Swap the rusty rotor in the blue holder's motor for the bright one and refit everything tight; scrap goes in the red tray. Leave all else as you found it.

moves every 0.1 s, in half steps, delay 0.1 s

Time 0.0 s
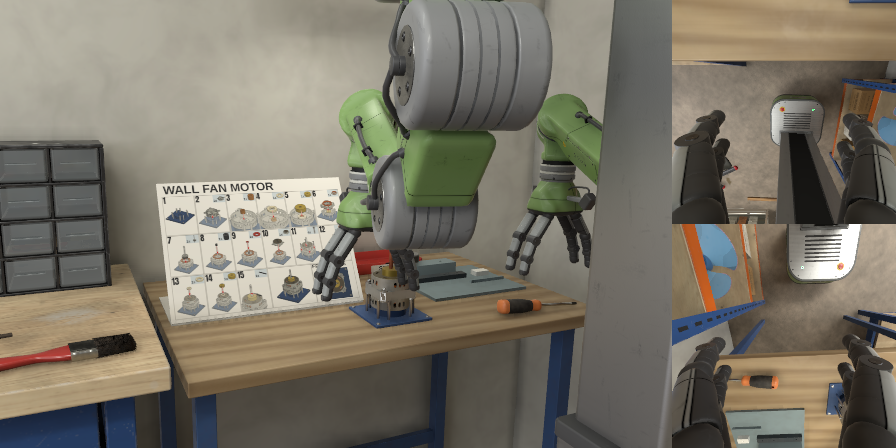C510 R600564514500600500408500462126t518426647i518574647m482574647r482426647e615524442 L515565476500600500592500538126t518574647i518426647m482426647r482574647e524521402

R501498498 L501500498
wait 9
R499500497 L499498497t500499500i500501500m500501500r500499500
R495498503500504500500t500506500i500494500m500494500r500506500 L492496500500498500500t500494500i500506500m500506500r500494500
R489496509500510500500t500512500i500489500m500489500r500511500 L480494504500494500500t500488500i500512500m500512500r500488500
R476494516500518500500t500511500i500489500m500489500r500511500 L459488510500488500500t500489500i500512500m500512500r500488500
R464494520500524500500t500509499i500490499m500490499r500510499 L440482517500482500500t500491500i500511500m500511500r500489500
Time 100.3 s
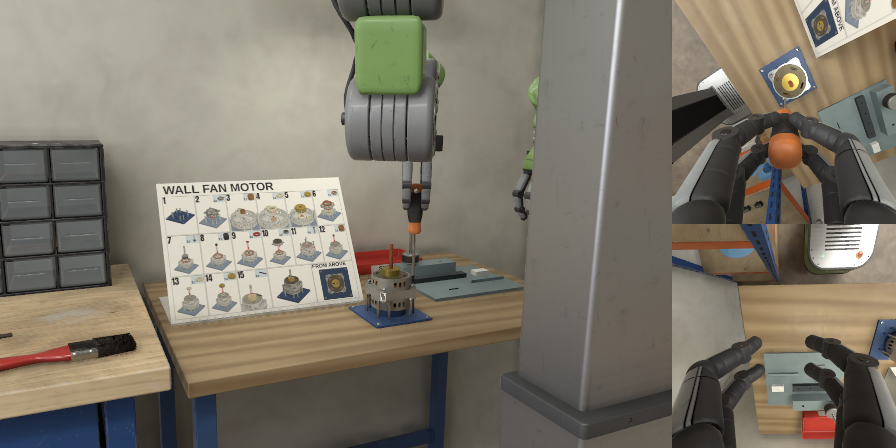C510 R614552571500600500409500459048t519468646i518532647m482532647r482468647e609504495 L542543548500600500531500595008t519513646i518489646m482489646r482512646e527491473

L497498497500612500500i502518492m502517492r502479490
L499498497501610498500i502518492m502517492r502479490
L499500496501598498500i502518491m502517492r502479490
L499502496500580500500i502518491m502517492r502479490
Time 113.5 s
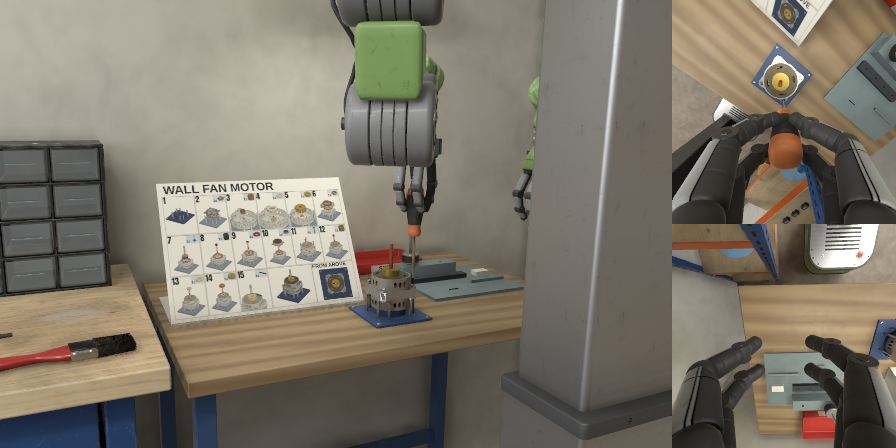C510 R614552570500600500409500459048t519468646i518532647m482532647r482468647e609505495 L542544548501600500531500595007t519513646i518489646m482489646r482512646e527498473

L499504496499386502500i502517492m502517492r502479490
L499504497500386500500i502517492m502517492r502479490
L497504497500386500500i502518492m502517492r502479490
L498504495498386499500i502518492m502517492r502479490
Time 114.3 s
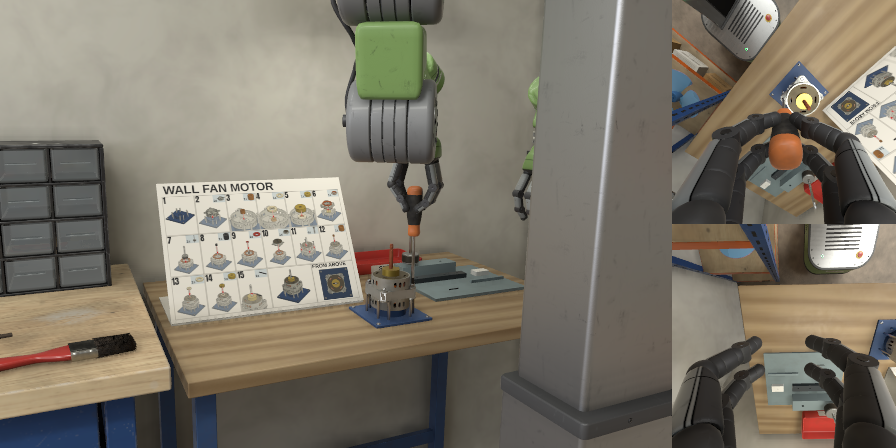C510 R614552571500600500409500458048t519468646i518532647m482532647r482468647e609505495 L542544548500600500402500522007t519513646i518489646m482489646r482512646e528505475

L498504495500386500500i502517492m502517492r502479490e499502502
L498504495500386500500i502518492m502517492r502479490e497502501
L497504497500386500500i502518492m502517492r502479490e499504504
L497504497500386500500i502517492m502517492r502479490e499502502
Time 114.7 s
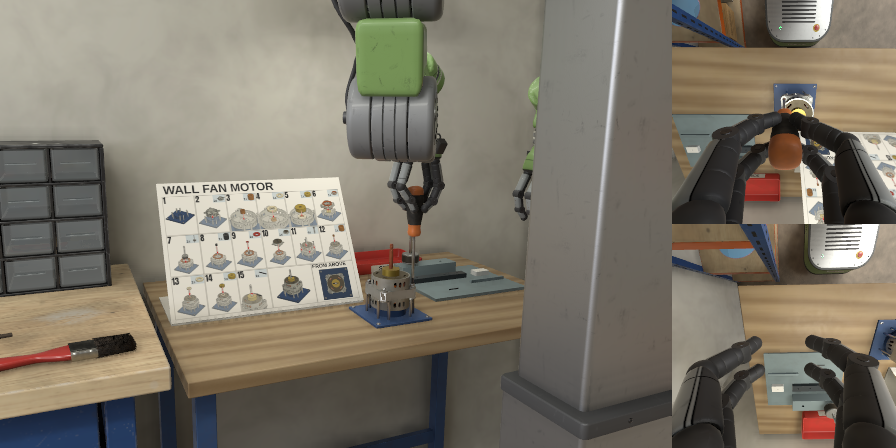C510 R614552570500600500409500459048t519468646i518532647m482532647r482468647e609504495 L542544548500600500418500443007t519513646i518489646m482489646r482512646e528505476

L497504497500386500500i502517492m502517492r502479490e497502501
L498504495500386500500i502517492m502517492r502479490e499504502
L499504496500384500500i502518492m502517492r502479490e499504502
L499504496500384500500i502518492m502517492r502479490
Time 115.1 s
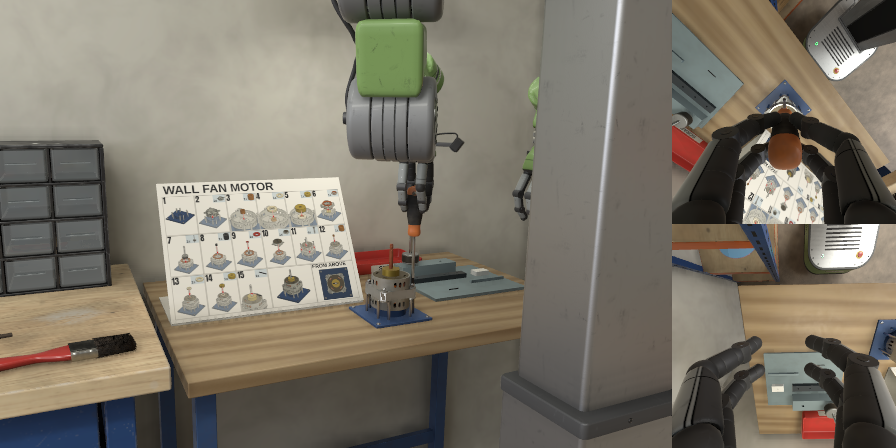C510 R614552570500600500409500459048t519468646i518532647m482532647r482468647e609505495 L542544548500600500487500401008t519513646i518489646m482489646r482512646e528505476

L498502495500392500500i502517492m502517492r502479490
L498494495500432500500i502518492m502517492r502479490
L499486497500482500500i502518492m502517492r502479490
L499484497500540500500i502518492m502517492r502479490
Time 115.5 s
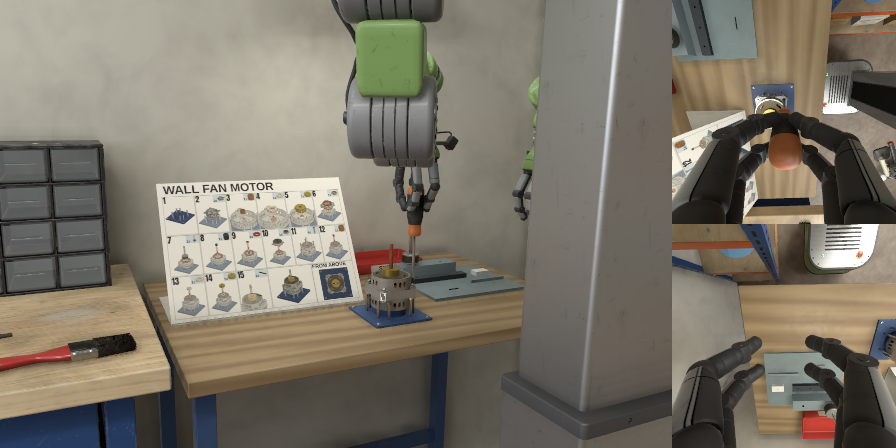C510 R614552571500600500409500459048t519468646i518532647m482532647r482468647e609505495 L542543548500600500535500406008t519513646i518489646m482489646r482512646e528506476

L499492496500586500500i502518491m502517491r502479489
L499498496500608500500i502518491m502517491r502479489
L499498496500612500500i502518492m502517492r502479490
L499498497500612500500i502518492m502517492r502479490
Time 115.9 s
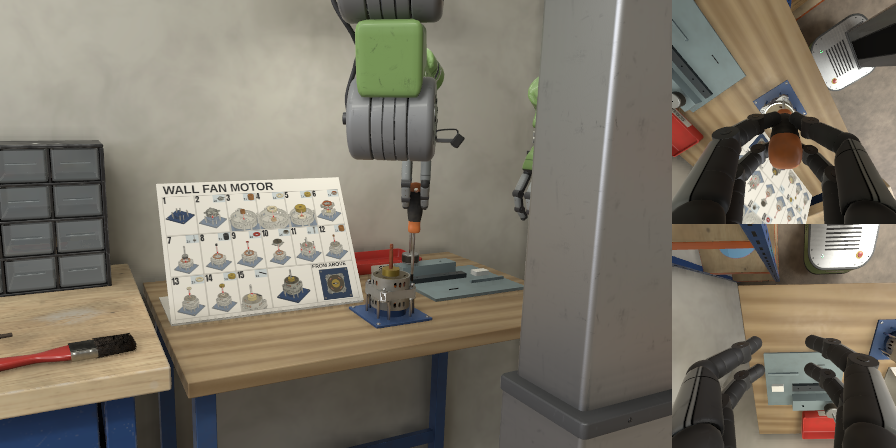C510 R614552570500600500409500459048t519468646i518532647m482532647r482468647e609504495 L542542548500600500465500406008t519513646i518489646m482489645r482512646e528502475

L499498497500612500500i502518491m502517492r502479490
L499498497501612498500i502518491m502517492r502479490
L499498497501612498500i502518491m502517492r502479490
L498498495500612500500i502518491m502517492r502479490
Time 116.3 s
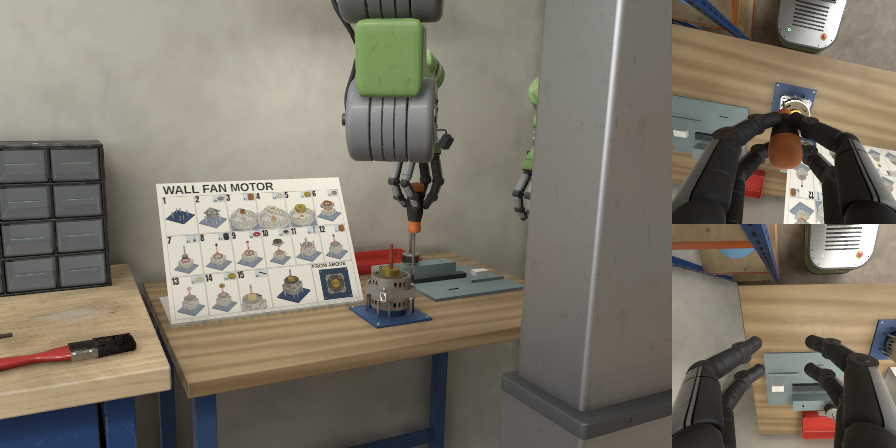C510 R614552571500600500409500459048t519468646i518532647m482532647r482468647e609504495 L542542548500600500407500463008t519513646i518489646m482489645r482512646e528498474

L499498496502612501500i502518491m502517492r502479490
L499498496502612501500i502518492m502517492r502479490
L499496497500612500500i502518492m502517492r502479490
L499496497500612500500i502518491m502517492r502479490
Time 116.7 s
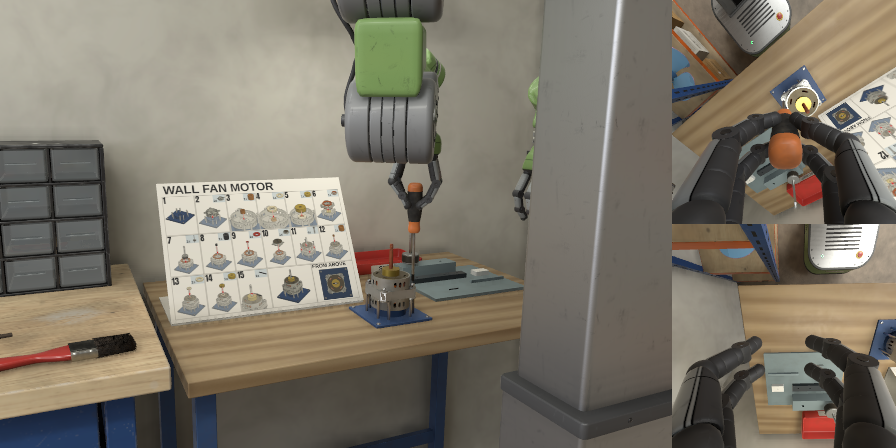C510 R614552570500600500409500459048t519468646i518532647m482532647r482468647e609504495 L542542548500600500410500544008t519513646i518489646m482489645r482512646e527494473

L499498497500610500500i502518491m502517492r502479490
L499502496500606500500i502518491m502517492r502479490
L497504497500596500500i502518491m502517492r502479490e499498502
L497508497500560500500i502518491m502517492r502479490
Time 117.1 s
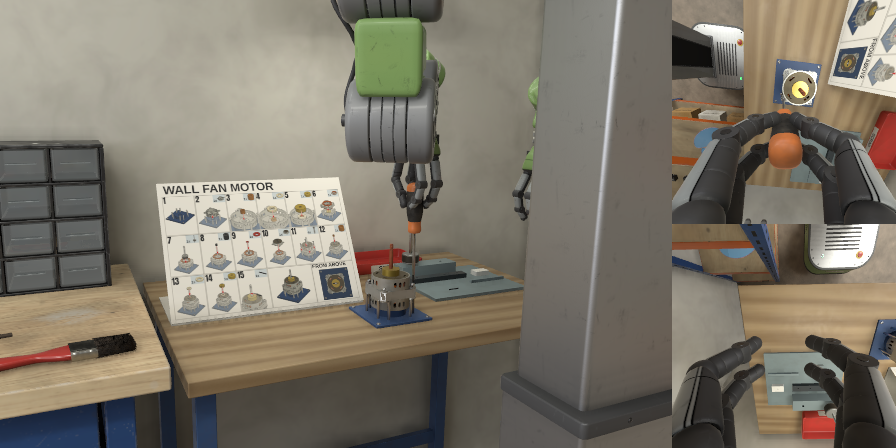C510 R614552571500600500409500459048t519468646i518532647m482532647r482468647e609505495 L542543548500600500467500594008t519513646i518489646m482489645r482512646e527492473

L499512497500518500500i502518491m502517492r502479490
L499506496501472498500i502518491m502517492r502479490
L499504496500446500500i502518492m502517492r502479490
L499504496500458500500i502518492m502517492r502479490
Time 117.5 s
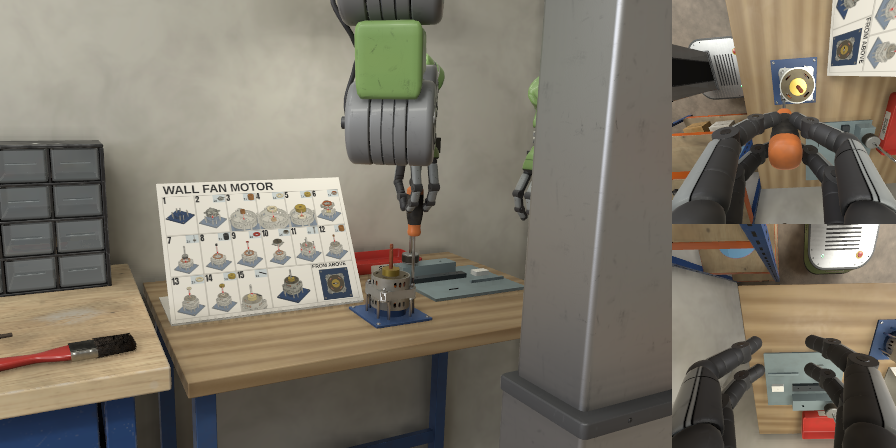C510 R614552570500600500409500459048t519468646i518532647m482532647r482468647e609505495 L542544548500600500457500590007t519513646i518489646m482489645r482512646e527494473

L499504496500482500500i502518492m502517492r502479490
Li502518492m502517492r502479490
Li502518492m502517492r502479490
L499504496500490500500i502518492m502517492r502479490
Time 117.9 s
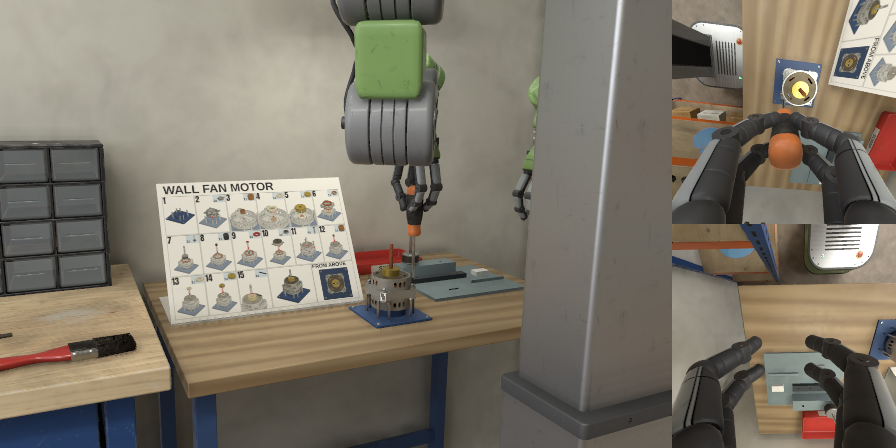C510 R614552570500600500409500459048t519468646i518532647m482532647r482468647e609505495 L542544548500600500451500587007t519513646i518489646m482489645r482512646e527495473

L499504496500452500500i502518492m502517492r502479490
L498504495500412500500i502518492m502517492r502479490
L498504495500392500500i502518492m502517492r502479490
L497504497500386500500i502518491m502517492r502479489
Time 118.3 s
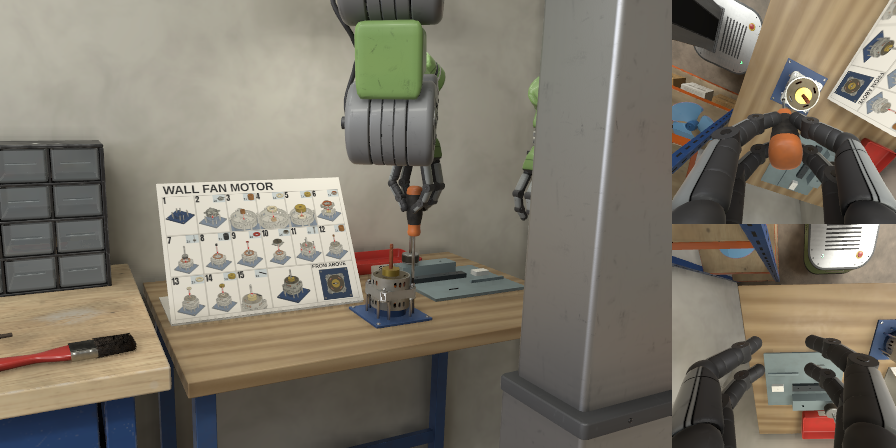C510 R614552570500600500409500459048t519468646i518532647m482532647r482468647e609505495 L542544548499600500414499550007t519513646i518489646m482489645r482512646e528498473

L499504497500384500500i502518491m502517492r502479489
L499504497501386498500i502518492m502517492r502479490
L499504496501386498500i502517492m502517492r502479490
L498504495498386499500i502517492m502517492r502479490
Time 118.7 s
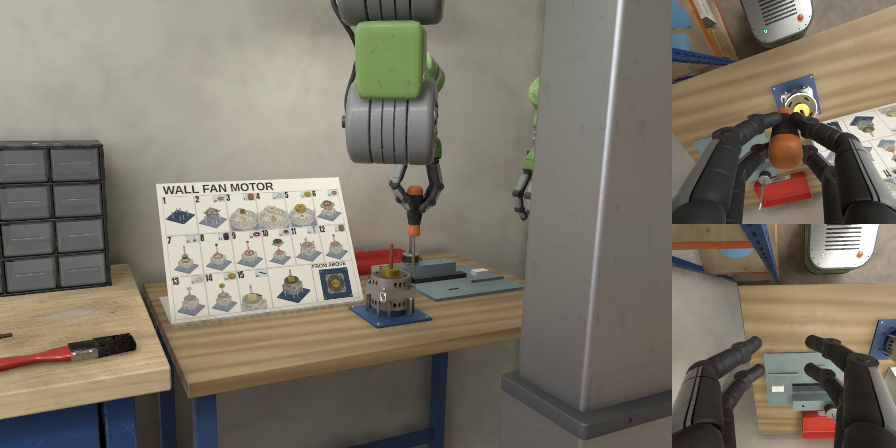C510 R614552570500600500409500459048t519468646i518532647m482532647r482468647e609505495 L542544548500600501405500470007t519513646i518489646m482489645r482512646e528503475

L498504495500384500500i502517492m502517492r502479490e501512504
L499504497500384500500i502518492m502517492r502479490
L499504497500386500500i502518492m502517492r502479490e499508504
L499504497500386500500i502518492m502517492r502479490e499504502
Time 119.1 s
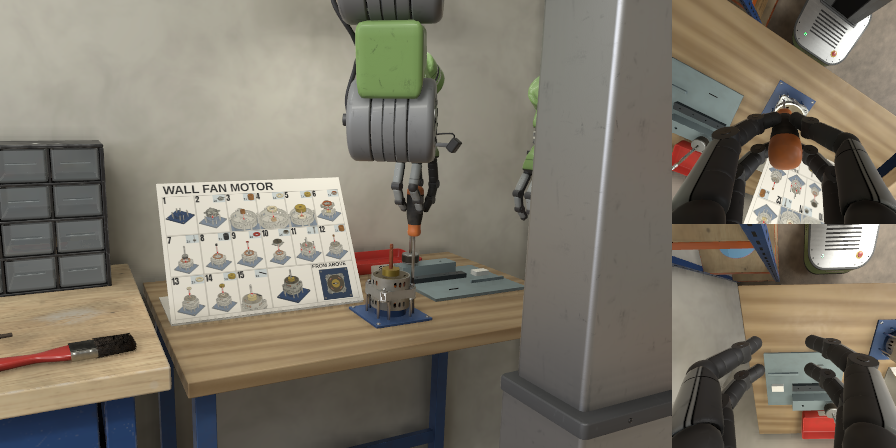C510 R614552570500600500409500459048t519468646i518532647m482532647r482468647e609505495 L542544548500600500458500409007t519513646i518489646m482489645r482512646e528504476

L498504495500386500500i502518492m502517492r502479490
L498504495500390500500i502518492m502517492r502479490e499512502
L498504495500406500500i502518492m502517492r502479490
L498504495500430500500i502518492m502517493r502479490
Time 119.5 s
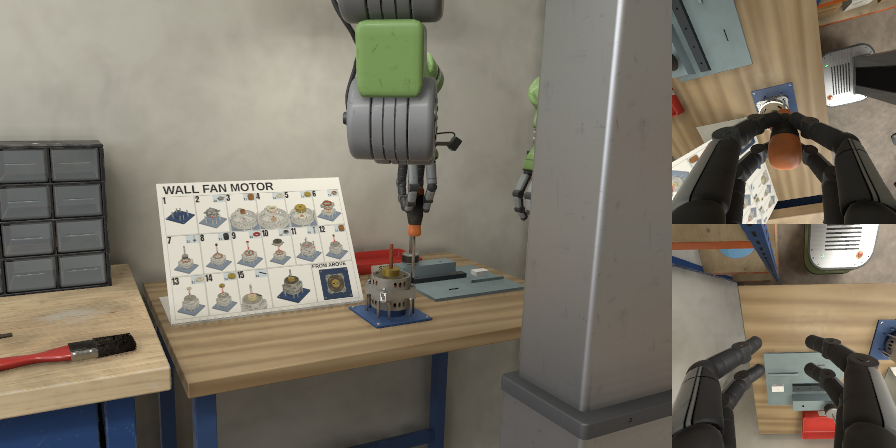C510 R614552570500600500409500459048t519468646i518532647m482532647r482468647e609504495 L542544548500600500532500405008t519513646i518489646m482489645r482512646e528506476

L499504496500460500500i502518492m502517493r502479490
L499504497i502518492m502517492r502479490
Li502518492m502517492r502479490
Li502518491m502517492r502479490
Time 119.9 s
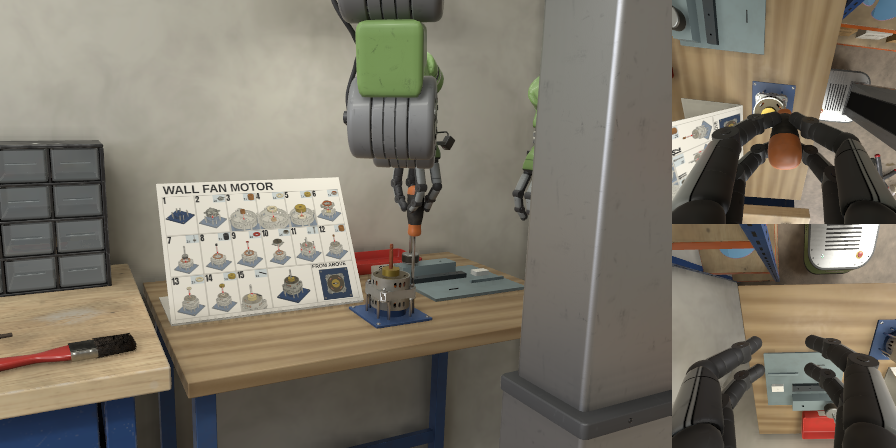C510 R614552570500600500409500459048t519468646i518532647m482532647r482468647e609505495 L542544548500600500548500412008t519513646i518489646m482489646r482512646e528507476

L498502495i502518491m502517492r502479490
L498494495i502518491m502517492r502479490
L498486495500506500500i502518492m502517492r502479490
L499482497500542500500i502518492m502517492r502479490
L499486496500582500500i502518492m502517492r502479490
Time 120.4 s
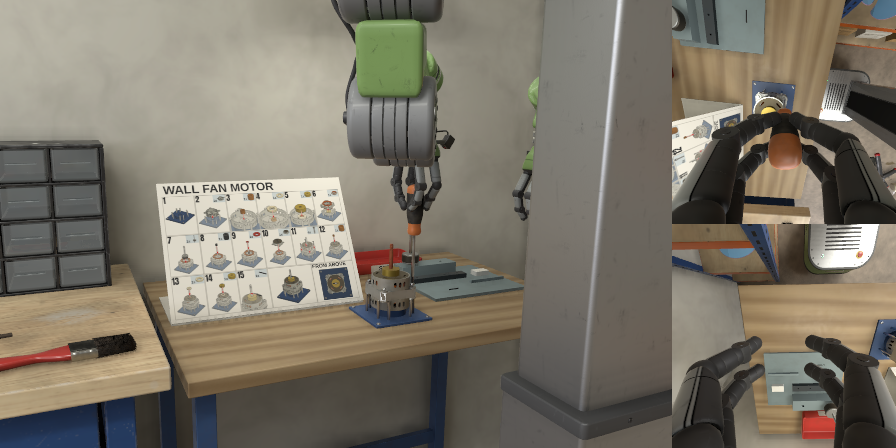C510 R614552571500600500409500459048t519468646i518532647m482532647r482468647e609504495 L542542548500600500543500410008t519513646i518489646m482489646r482512646e528505476

L499486496500602500500i502518491m502517492r502479490
L499484496500606500500i502518491m502517492r502479490
L499482496500606500500i502518491m502517492r502479490
L498484495500606500500i502518491m502517492r502479490
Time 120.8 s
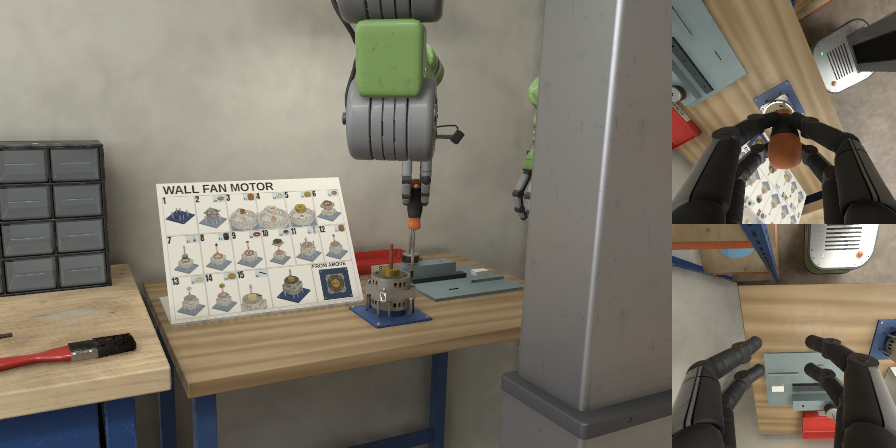C510 R614552570500600500409500459048t519468646i518532647m482532647r482468647e609504495 L542540548500600500471500404008t519513646i518489646m482489646r482512646e528499475

L493488495500606500500i502518491m502517492r502479490
L489492494500604500500i502518491m502517492r501479490
L486494491500604500500i502518491m502517492r501479490
L483498488500606500500i502518491m502517492r501479490
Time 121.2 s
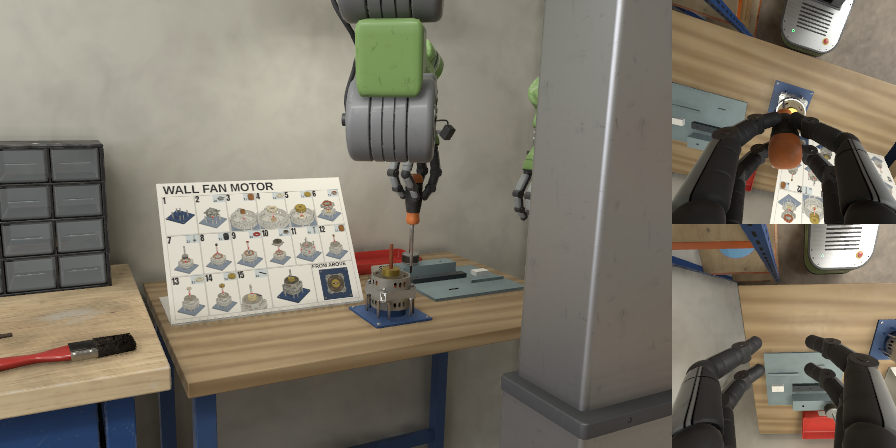C510 R614552571500600500409500459048t519468646i518532647m482532647r482468647e609504495 L541538547500600500412500453008t519513646i518489646m482489646r482512646e527495473

L481498489500606500500i502518491m502517492r501479490
L479498488500606500500i502518491m502517492r501479490
L479498488500606500500i502518491m502517492r501479490
L477500488500606500500i502518491m502517492r501479490
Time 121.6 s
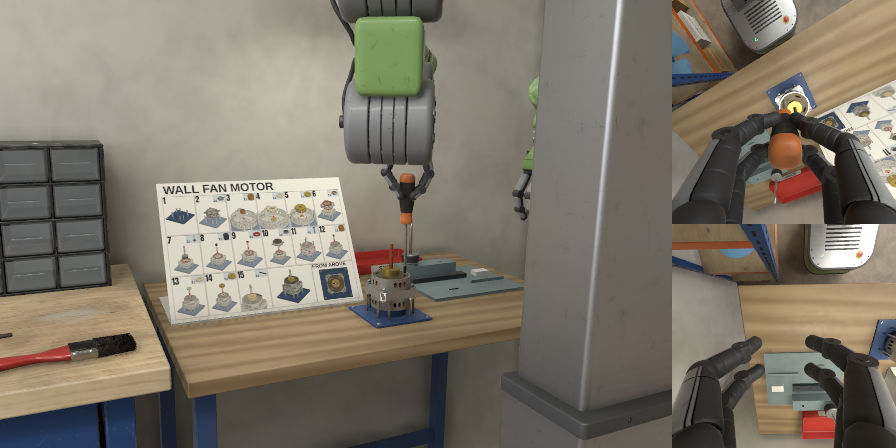C510 R614552570500600500409500459048t519468646i518532647m482532647r482468647e609504495 L537538545500600500404500529008t519513646i518489646m482489646r482512646e525491470

L477498488500606500500i502518491m502517492r501479490e490494492
L477498488500606500500i502518491m502517492r501479490e490502492
L477498488500606500500i502518491m502517492r501479490e491506495
L479498488500606500500i502518491m502517492r501479490e491508495
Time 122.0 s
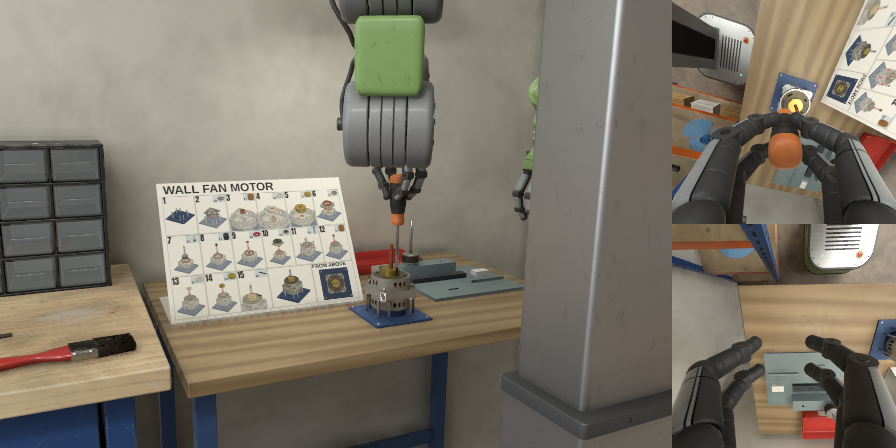C510 R614552571500600500409500459048t519468646i518532647m482532647r482468647e609505495 L532538543500600500453500588008t519513646i518489646m482489646r482512646e523491468

Re499500502 L481498489500606500500i501518491m502517492r501479490e493510495
L482498490500606500500i501518491m502517492r501479490e493502495
L486500491500606500500i501518491m501517492r501479490e495500496
L490502492500606500500i501518491m501517492r501479490e495504496
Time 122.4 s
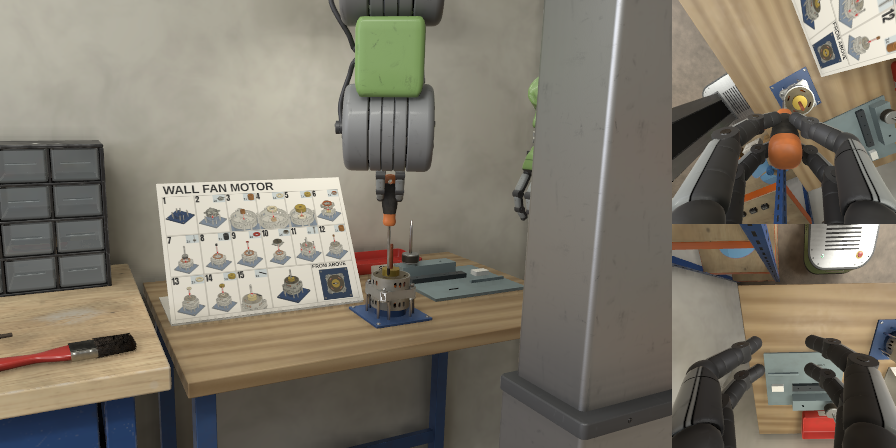C510 R614552571500600500409500459048t519468646i518532647m482532647r482468647e609504495 L528538542500600500529500596008t519513646i518489646m482489646r482512646e521492466

L492506493500606500500i501518491m501517492r501479490e498506499
Re499498502 L495510496500606500500i501518491m501517492r501479490e498508499
L499512497500606500500i501518491m501517492r501479490e500506500
L499512497500606500500i501518491m501517492r501479490e500504500
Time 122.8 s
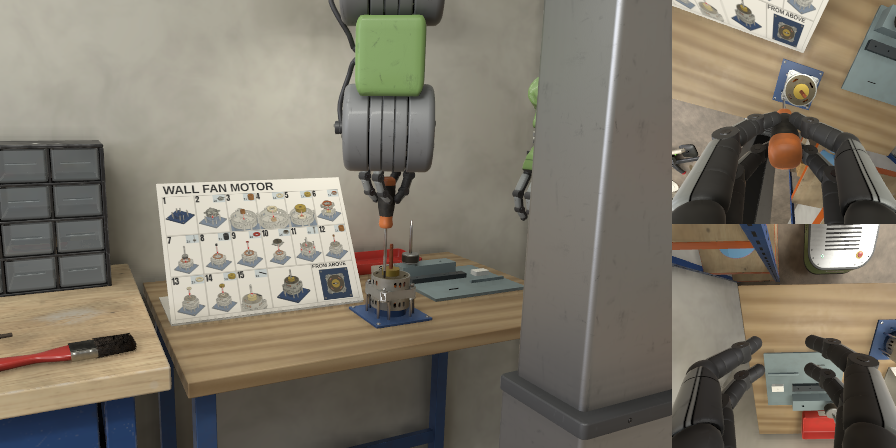C510 R614552571500600500409500459048t519468646i518532647m482532647r482468647e609504495 L527540541500600500588500547008t519513646i518489646m482489646r482512646e521493466

L499508496501606498500i501518491m501517492r501479490e500502500
L499506496501598498500i501518491m501517492r501479490e498502499
L499502497502562501500i501518491m501517492r501479490
Li501518491m501517492r501479490
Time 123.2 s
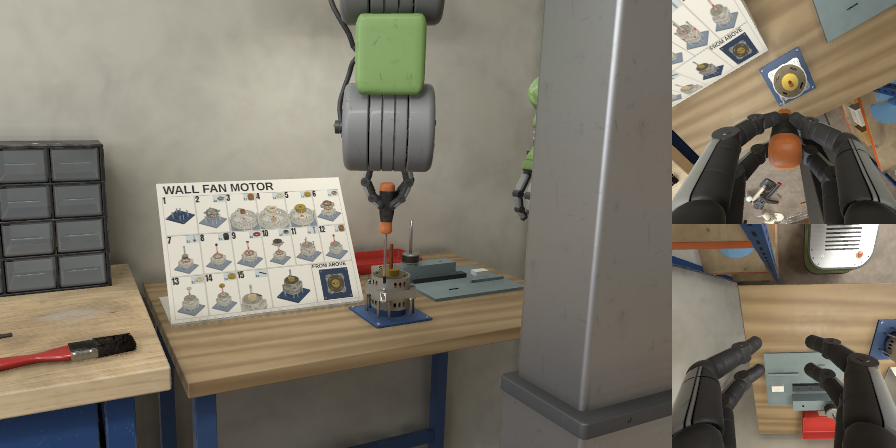C510 R614552571500600500409500459048t519468646i518532647m482532647r482468647e609504495 L527542541500600500597500477008t519513646i518489646m482489646r482512646e521494465

L499498496500504500500i501518491m501517492r501479490
Li501518491m501517492r501479490
Li501518491m501517492r501479490
L499500497i501518491m501517492r501479490
L499504496i501518491m501517492r501479490
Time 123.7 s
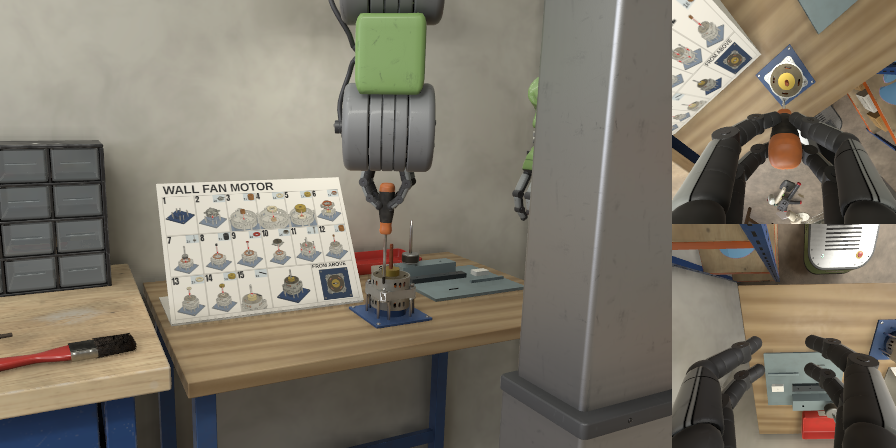C510 R614552571500600500409500459048t519468646i518532647m482532647r482468647e609504495 L527542541500600500596500472008t519513646i518489646m482489646r482512646e521494465

L501510496i501518491m501517492r501479490
L501510496i501518491m501517492r501479490
L501508496i501518491m501517492r501479490
L499508496i501518491m501517492r501479490
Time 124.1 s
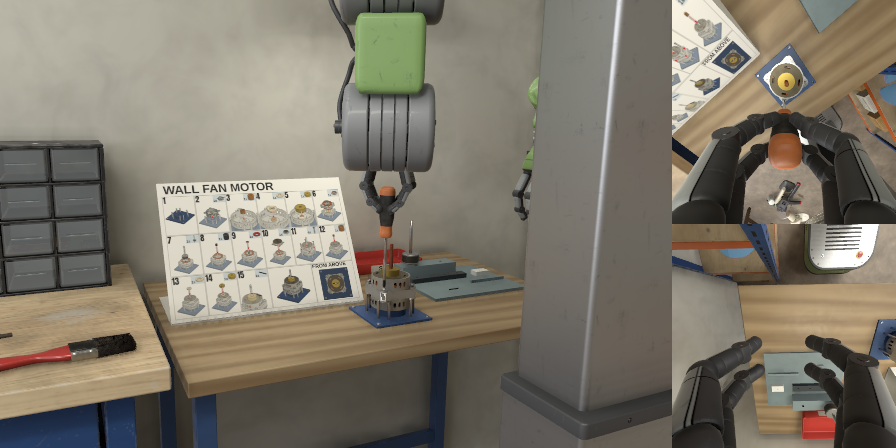C510 R614552571500600500409500459048t519468646i518532647m482532647r482468647e609504495 L527544541500600500596500473008t519513646i518489646m482489646r482512646e521495465

L499508497500494500500i501518491m501517492r501479490
L497506497500468500500i501518492m501517492r501479490
L497504497500438500500i501518492m501517492r501479490
L497504497500424500500i501518492m501517492r501479490
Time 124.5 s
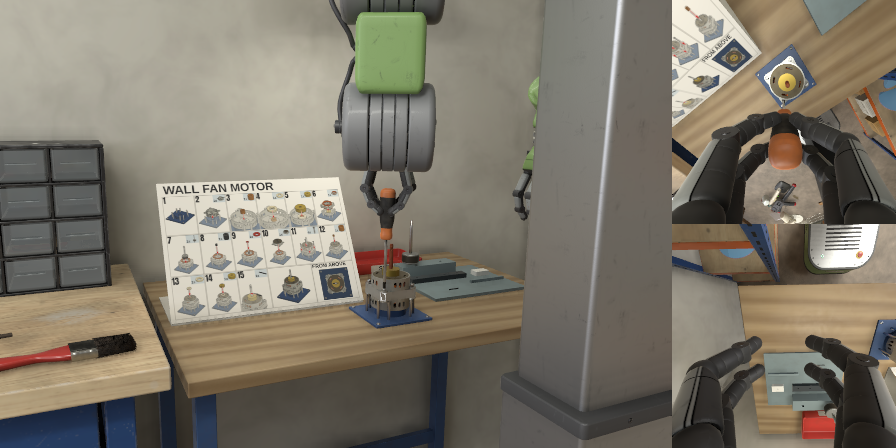C510 R614552570500600500409500459048t519468646i518532647m482532647r482468647e609504495 L528545541500600500599500488007t519513646i518489646m482489646r482512646e521497465

L497506497500422500500i501518492m501517492r501479490e499508502
L497504497500420500500i501518491m501517492r501479490
L498504495500420500500i501518491m501517492r501479490
L498504495500420500500i501518491m501517492r501479490
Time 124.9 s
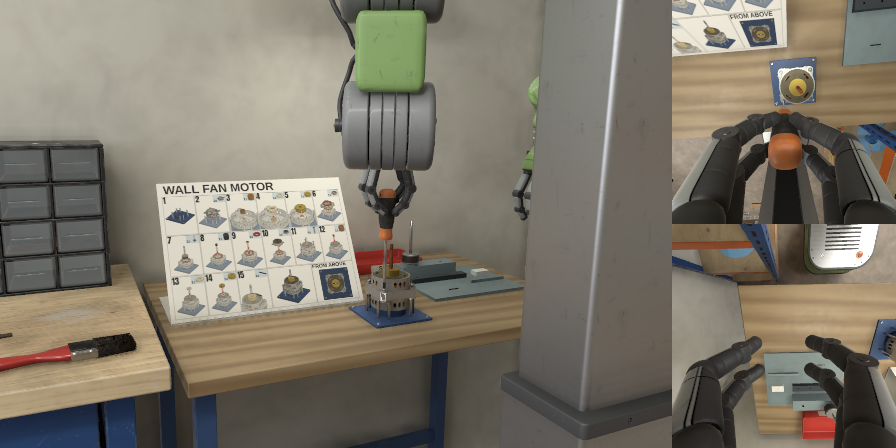C510 R614552571500600500409500459048t519468646i518532647m482532647r482468647e609504495 L527545541500600500590500544008t519513646i518489646m482489646r482512646e521499466

L498504495500420500500i501518491m501517492r501479490
L497502497500420500500i501518492m501517492r501479490
L497504497498420499500i501518492m501517492r501479490
L497504497498420499500i501518492m501517492r501479490
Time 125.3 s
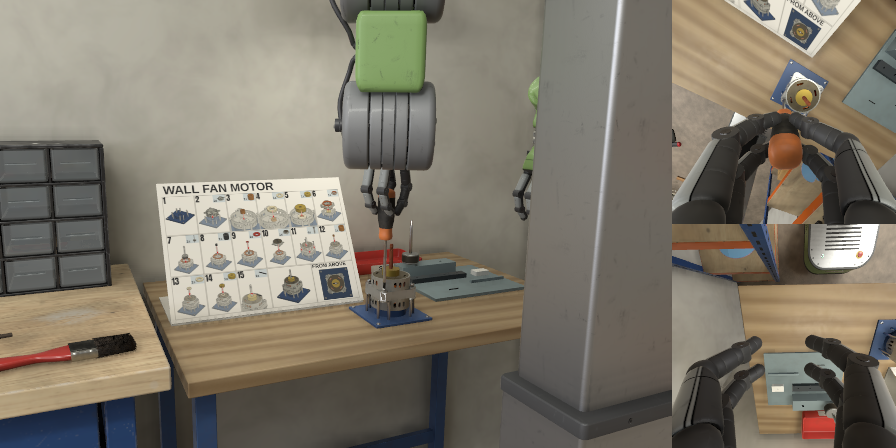C510 R614552570500600500409500459048t519468646i518532647m482532647r482468647e609504495 L527545541500600500551500586007t519513646i518489646m482489646r482512646e521502466

L498504495500426500500i501518492m501517492r501479490
L498504495500452500500i501518492m501517492r501479490
Li501518491m501517492r501479490
Li501518491m501517492r501479490
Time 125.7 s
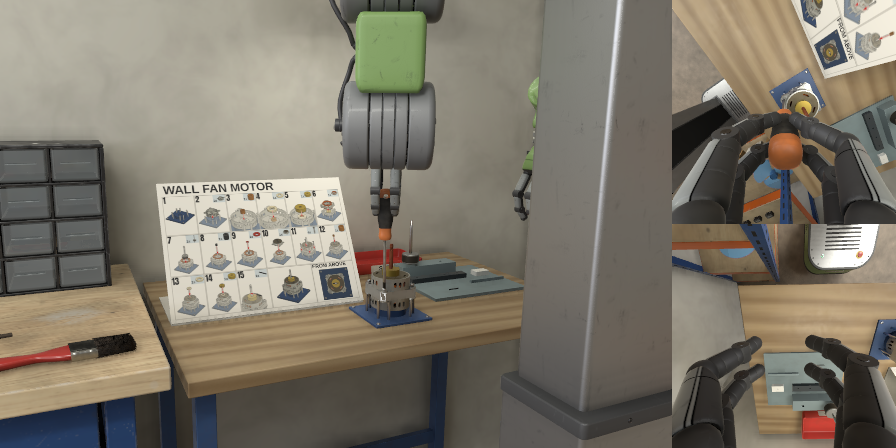C510 R614552570500600500409500459048t519468646i518532647m482532647r482468647e609504495 L527545541500600500510500599008t519513646i518489646m482489646r482512646e521504467

Li501518491m501517492r501479490
L499504497500492500500i501518492m501517492r501479490
L498504495500454500500i501518492m501517492r501479490
L498504495498412499500i501518492m501517492r501479490e499506504
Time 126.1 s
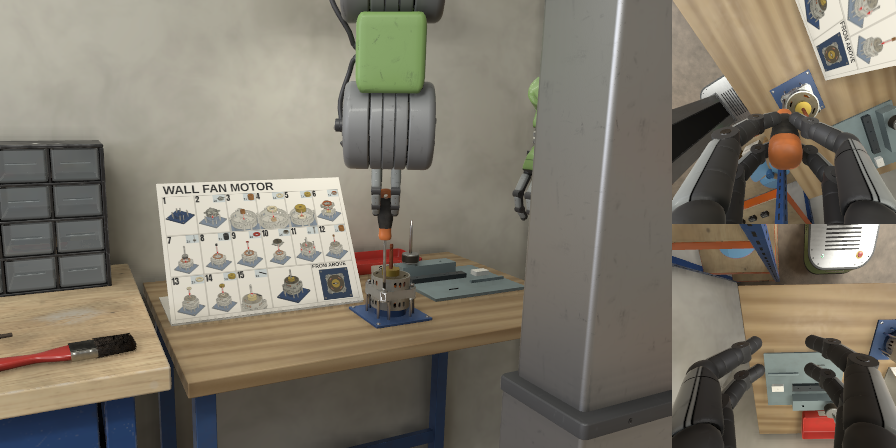C510 R614552570500600500409500459048t519468646i518532647m482532647r482468647e609504495 L527545541500600501504499600007t519513646i518489646m482489646r482512646e521505467

L498504495498390499500i501518492m501517492r501479490e499500502
L498504495500386500500i501518491m501517492r501479490e499500502
L499504496500388500500i501518491m501517492r501479490e500502500
L499504496500386500500i501518492m501517493r501479490e499500502
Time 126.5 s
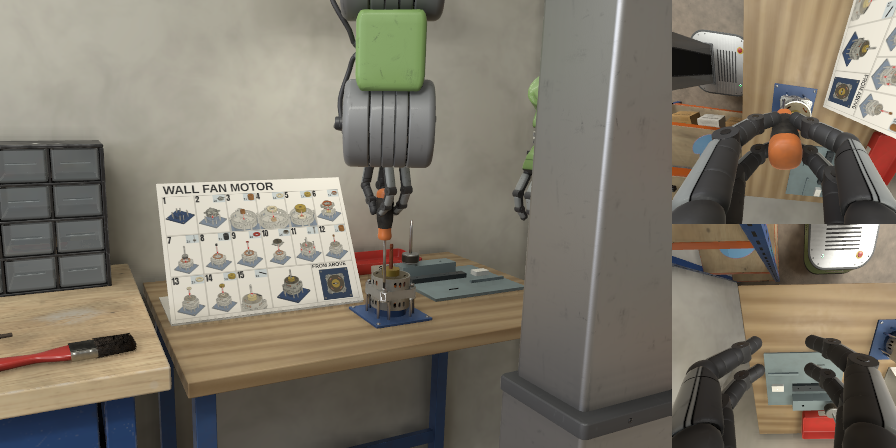C510 R614552570500600500409500459048t519468646i518532647m482532647r482468647e609504495 L527545541500600501432500574007t519513646i518489646m482489646r482512646e521505467

L499504496498386499500i501518492m501517492r501479490e499502502
L499504496498386499500i501518492m501517492r501479490e499504504
L499504496500386500500i501518492m501517492r501479490e499502502
Re499500502 L499504496500386500500i501518492m501517492r501479490e501498498
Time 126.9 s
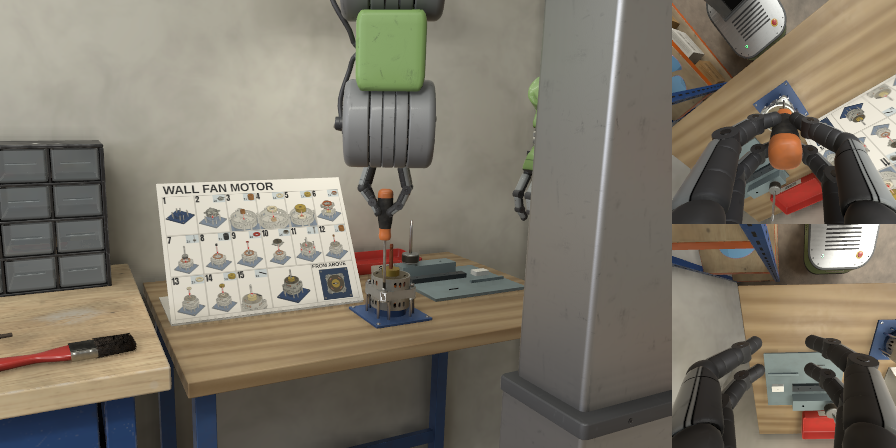C510 R614552570500600500409500459048t519468646i518532647m482532647r482468647e609504495 L527545541500600500400500500007t519513646i518489646m482489646r482512646e521505467

L499504496500386500500i501518492m501517492r501479490e499500502
L499504496500388500500i501518492m501517492r501479490e499504504
L499504496500388500500i501518491m501517492r501479490e499506504
L499504497500386500500i501518492m501517493r501479490e499502504
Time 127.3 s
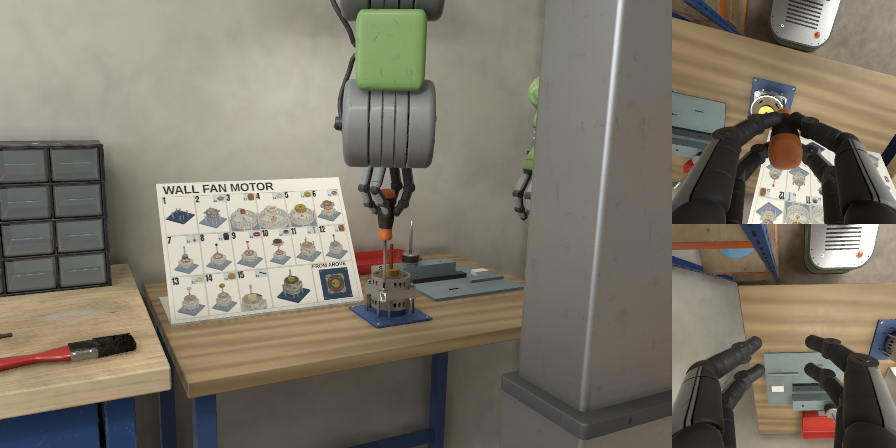C510 R614552570500600500409500459048t519468646i518532647m482532647r482468647e609504495 L527545540500600500432500426007t519513646i518489646m482489646r482512646e521505467

L501504498500386500500i501518492m501517493r501479490e499502504
L501504498500386500500i501518492m501517492r501479490e499504502
L499504497500386500500i501518492m501517492r501479490e499504502
L499504497500390500500i501518492m501517492r501479490
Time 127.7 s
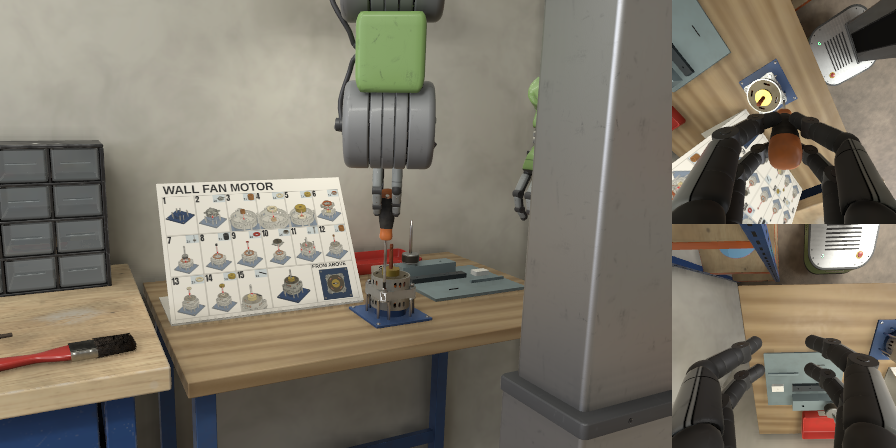C510 R614552570500600500409500459048t519468646i518532647m482532647r482468647e609504495 L528545541500600500509500400007t519513646i518489646m482489646r482512646e521505467

L499504497500408500500i501518492m501517492r501479490
L499502497500430500500i501518492m501517492r501479490
L498494495500460500500i501518492m501517492r501479490
L498486495500494500500i501518491m501517492r501479490
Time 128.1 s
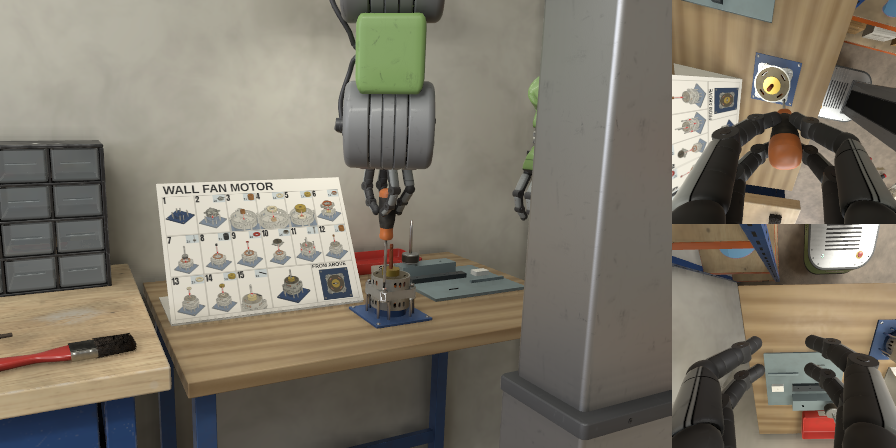C510 R614552570500600500409500459048t519468646i518532647m482532647r482468647e609504495 L528545541500600500564500423008t519513646i518489646m482489646r482512646e521507468

L499486497501544498500i501518491m501517492r501479490
L499492496500588500500i501518491m501517492r501479490
L499496496500608500500i501518491m501517492r501479490
L499498496500612500500i501518491m501517492r501479490
